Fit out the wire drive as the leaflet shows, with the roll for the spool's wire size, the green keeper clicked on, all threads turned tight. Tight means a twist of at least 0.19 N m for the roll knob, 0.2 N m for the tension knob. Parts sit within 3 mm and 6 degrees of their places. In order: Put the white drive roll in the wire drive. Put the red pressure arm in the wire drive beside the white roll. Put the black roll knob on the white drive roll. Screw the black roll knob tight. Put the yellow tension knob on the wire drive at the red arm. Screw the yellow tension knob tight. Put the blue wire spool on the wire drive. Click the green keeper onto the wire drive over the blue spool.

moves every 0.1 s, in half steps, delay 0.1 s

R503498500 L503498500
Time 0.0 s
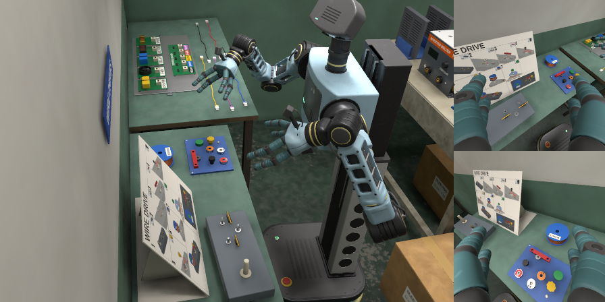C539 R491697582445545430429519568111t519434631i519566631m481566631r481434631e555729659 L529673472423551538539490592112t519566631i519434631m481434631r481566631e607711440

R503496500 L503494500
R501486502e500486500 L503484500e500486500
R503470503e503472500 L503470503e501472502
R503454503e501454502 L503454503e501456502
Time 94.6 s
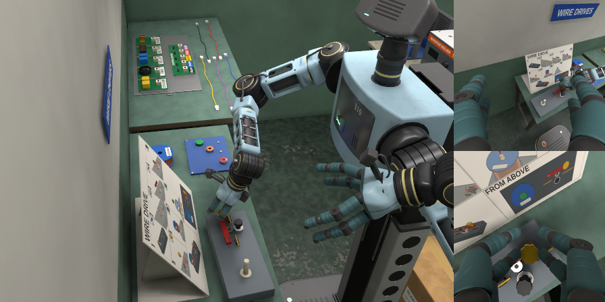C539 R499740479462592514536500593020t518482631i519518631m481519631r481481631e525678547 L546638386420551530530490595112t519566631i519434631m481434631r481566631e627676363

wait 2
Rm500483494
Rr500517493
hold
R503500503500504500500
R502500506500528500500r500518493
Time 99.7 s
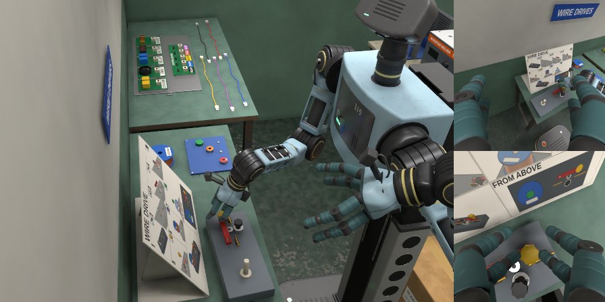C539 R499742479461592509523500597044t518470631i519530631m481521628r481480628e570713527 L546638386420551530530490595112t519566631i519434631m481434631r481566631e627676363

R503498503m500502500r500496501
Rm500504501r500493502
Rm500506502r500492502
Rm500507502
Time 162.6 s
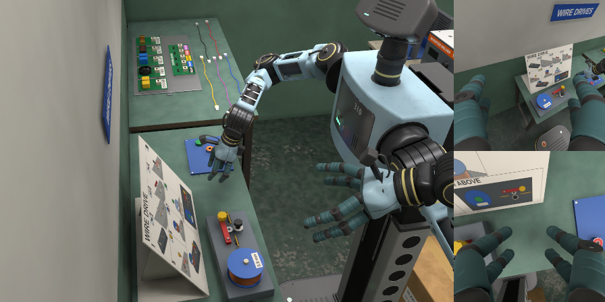C539 R496732515468595504500496600045t518469631i519531632m481531631r481469631e542677582 L546638387420551531530490595112t519566631i519434631m481434631r481566631e627676363

R464502647501528507500
R466504646501528507500
R466504646501528507500
R466506646501526507500
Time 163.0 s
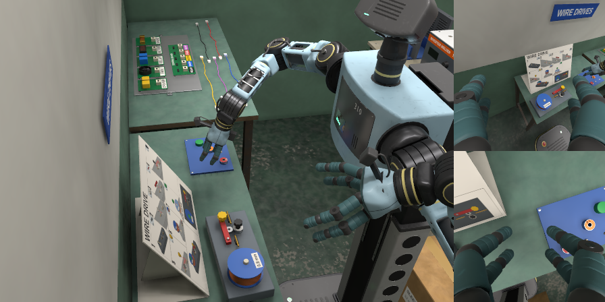C539 R490732539466594509516496599045t518469631i519531632m481531631r481469631e552668594 L546638387420551530530490595112t519566631i519434631m481434631r481566631e627676363

R466510646501526507500
R466512646501524507500
R466516646501524507500
R465522644499522508500
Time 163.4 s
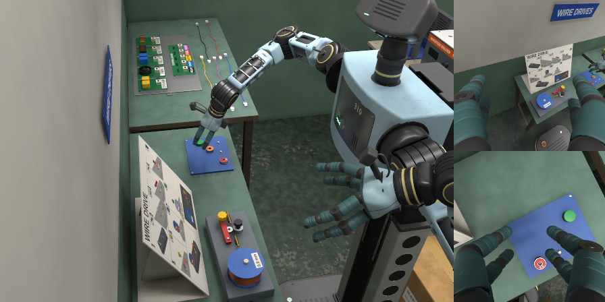C539 R484734562464592514530497595045t518469631i519531632m481531631r481469631e559660600 L546638387420551530530490595112t519566631i519434631m481434631r481566631e627676363

R468530639499520508500
R471542623501518507500
R478552603499516506500
R485556571501512504500
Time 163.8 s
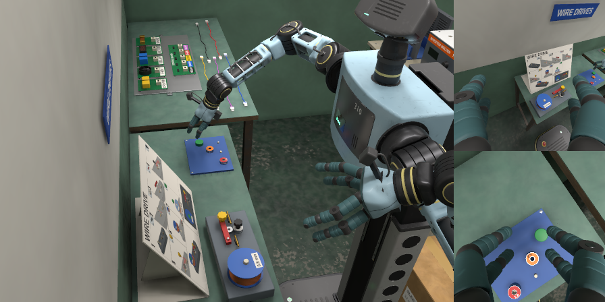C539 R478740583463591517540499592045t518469631i519531632m481531631r481469631e562657602 L546638387420551530530490595112t519566631i519434631m481434631r481566631e627676363

R493554542500508503500
R499538518
hold
hold
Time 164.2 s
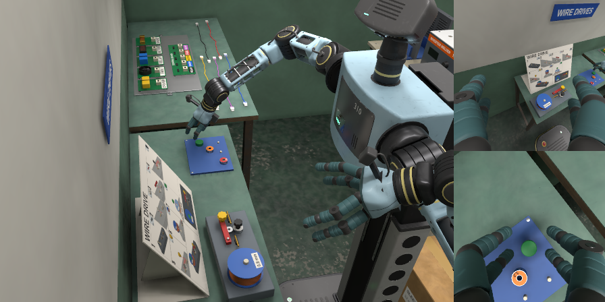C539 R476748591462591518544500590045t518469631i519531632m481531631r481469631e561661600 L546638387420551530530490595112t519566631i519434631m481434631r481566631e627676363

R503502500501500502500
hold
R502500499
hold
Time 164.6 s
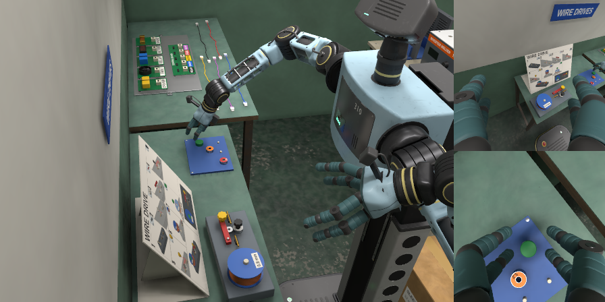C539 R476748591462590519544500590045t518469631i519531632m481531631r481469631e561661600 L546638387420551530530490595112t519566631i519434631m481434631r481566631e627676363

R502500499
R500510497
R500522497e491508495
R500536497
R500542497500498500500
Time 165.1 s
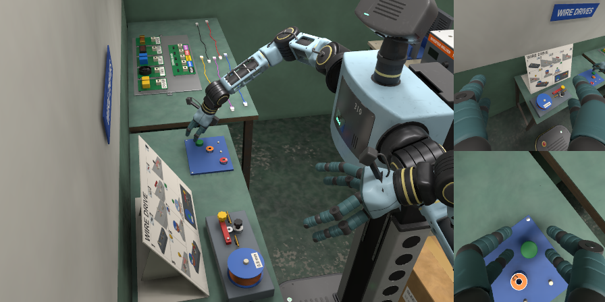C539 R476750590462591519544500590045t518469631i519531632m481531631r481469631e561662600 L546638387420551530530490595112t519566631i519434631m481434631r481566631e627676363

R502540499
R502534499
R503520500
hold
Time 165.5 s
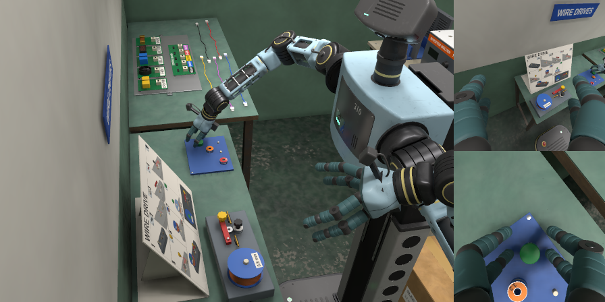C539 R476756590462591519544500590045t518469631i519531632m481531631r481469631e559665598 L546638387420551530530490595112t519566631i519434631m481434631r481566631e627676362

hold
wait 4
R502498499
R500498497
hold
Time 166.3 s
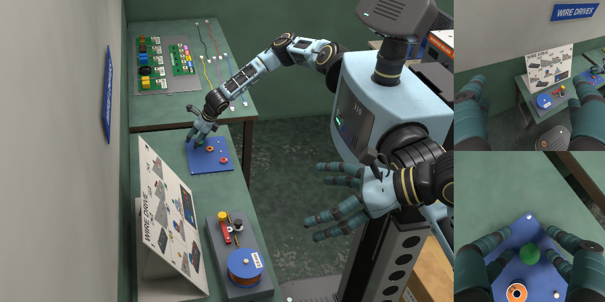C539 R476757590462591519544500590045t518469631i519531632m481531631r481469631e559666598 L546638387420551530530490595112t519566631i519434631m481434631r481566631e627676362

hold
hold
R503500503
R504500505
hold
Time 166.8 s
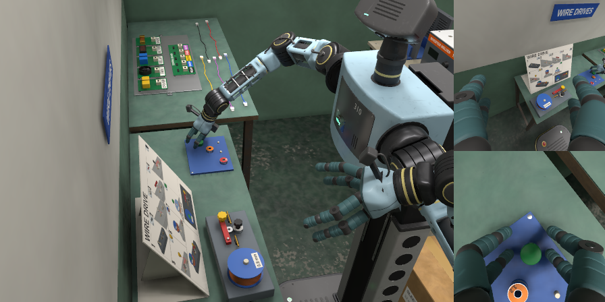C539 R476758590462591518544500590045t518469631i519531632m481531631r481469631e559666598 L546638387420551530530490595112t519566631i519434631m481434631r481566631e627676362

R503498503
hold
hold
Rt500506500i500493499m500494500r500506500
Rt500504499m500494499r500506499
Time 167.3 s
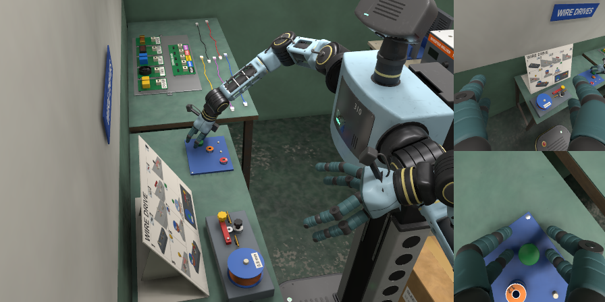C539 R476757590462591519544500590045t518469631i519531632m481531631r481469631e559666598 L546638387420551530530490595112t519566631i519434631m481434631r481566631e627676362

Rt500519495i500470490m500471491r500529491
Rt500505500i500495500m500495500r500504500
Rt500502501i500499501m500503501r500497501
Rt500505499i500491498m500484496r500516496
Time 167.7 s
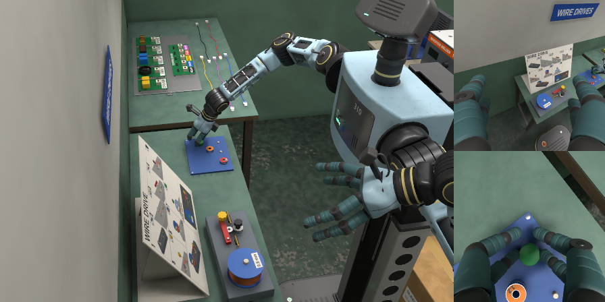C539 R476757590462591519544500590016t518481629i519514628m481523630r481477630e559666598 L546638387420551530530490595112t519566631i519434631m481434631r481566631e627676362

Rt500523489i500466480m500461479r500539479
Rt500534478i500454460m500449459r500551460
Rt500491504i500515505m500499501r500501501
Ri500520508
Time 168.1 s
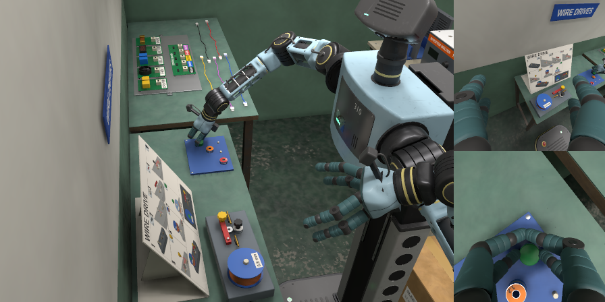C539 R476757590462591519544500590000t518491625i519500623m481520630r481480630e559666598 L546638387420551530530490595112t519566631i519434631m481434631r481566631e627676362

R502498499t500488505i500520508
R502486499
R502470499m500496500r500504500
R504446492500496500500
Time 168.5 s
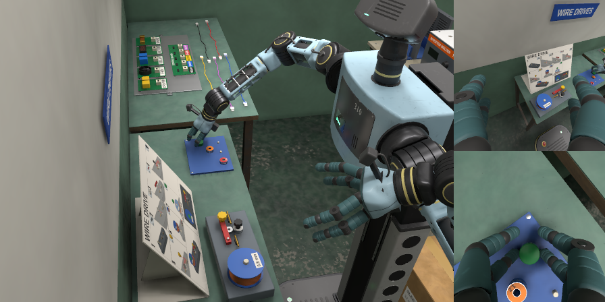C539 R476756590462591519544500590024t518479631i519520631m481523632r481477632e559665598 L546638387420551530530490595112t519566631i519434631m481434631r481566631e627676362

R505424478499490498500t500501500i500500501m500495499
R513414449500486497500i500499500r500505499
R520412420499480496500i500499500
R527426393501478494500m500494499r500506499
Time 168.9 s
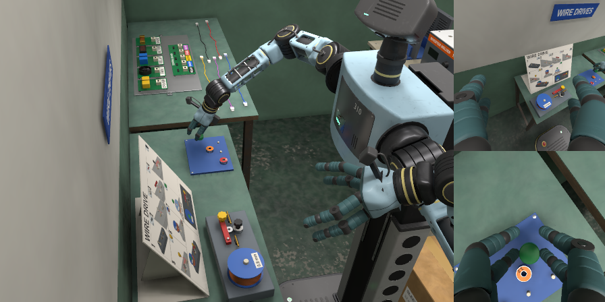C539 R477745586461591517539500592024t518480631i519520631m481522632r481478632e561660601 L546638387420551530530490595112t519566631i519434631m481434631r481566631e627676362

R529440377499476493500m500494498
R530456365498474494500r500507498
R534466360498472494500
R535474359499470496500m500493498
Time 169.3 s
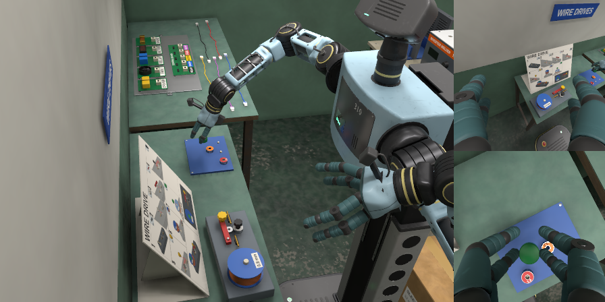C539 R482736566463592511526499596023t518480631i519520631m481522632r481478632e561658601 L546638387420551530530490595112t519566631i519434631m481434631r481566631e627676362

R534478357499468496500r500507498
R534482357497466497500r500508498e459538471
R535486356497466497500m500492497r500508497e454542465
R535488356497466497500
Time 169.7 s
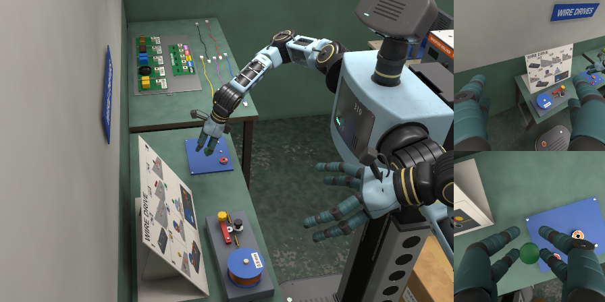C539 R487733543463593504509499600023t518480631i519520631m481522632r481478632e557663598 L546638387420551530530490595112t519566631i519434631m481434631r481566631e627676362

R535490356497466497500m500491497
R537492357499466498500r500509497
R537492357497464500500
R537494357497464500500m500491498e445550426
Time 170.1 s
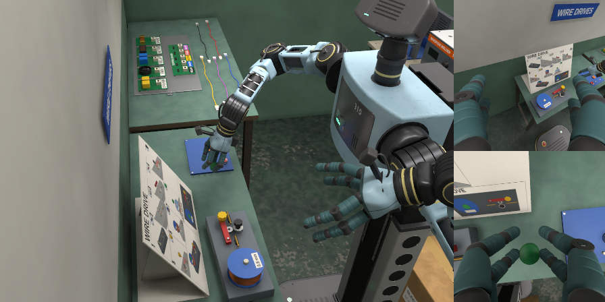C539 R493731520464593497490499600023t518480631i519520631m481522631r481478631e548671590 L546638387420551530530490595112t519566631i519434631m481434631r481566631e627676362

R537494357497464500500m500490498r500510497e446546420
R537496357497466503500e448542413
R538496359497466503500e452540408
R538496359497466503500m500489497e455536403
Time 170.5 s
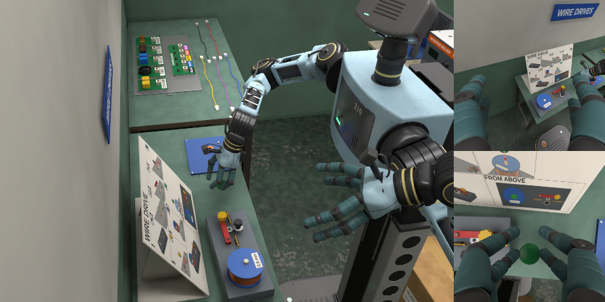C539 R498731497466593489471500596023t518480631i519520631m481522632r481478631e540679578 L546638387420551530530490595112t519566631i519434631m481434631r481566631e627676363

R538496359497466503500r500511497e458532397
R538496359495468504500e465526392
R538498359497470505500m500488497e469522389
R539498361497470505500m500488496e475518386
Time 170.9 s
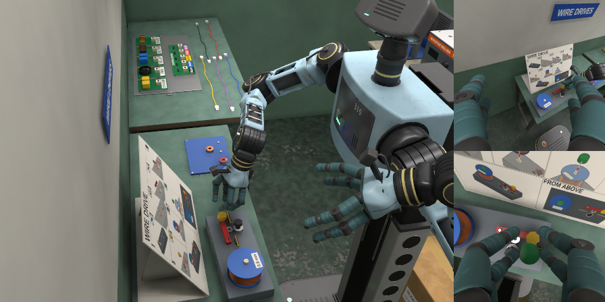C539 R504730474467593482454501589023t518480631i519520631m481522632r481479631e533685561 L546638386420551530529490595112t519566631i519434631m481434631r481566631e627676363

R538500359497472505500r500512497e482512381
R539500361497472505500m500488496e489508381
R538500362497474505500m500488496r500513496e497502382
R536502373497478505500m500488496e503500389
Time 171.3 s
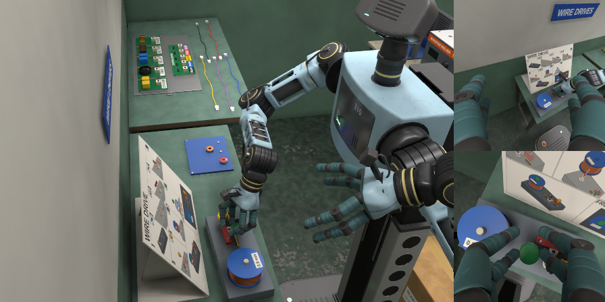C539 R510731450468592476441500581023t518480631i519520631m481521631r481478632e530687542 L546638386420551530529490595112t519566631i519434631m481434631r481566631e627676363

R532506387495482504500m500487496e508498401
R527508412497486503500r500514496
R518510437
R510508464r500514495
